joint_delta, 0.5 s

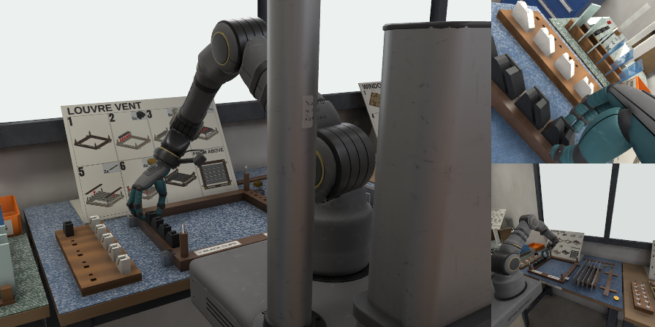R joints -11 44 -9 88 52 61 -121, 498 140 45, 0 1 -100, -7 100 1, 26, tips 13 20 104, 17 59 105, 4 59 105. Torso joints 523. Base. Camera -446 440 421, 83 -49 -26, -51 -86 -1

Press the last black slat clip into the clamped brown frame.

R421498484427499493639500t500500500i500500500m500500500 B500500500
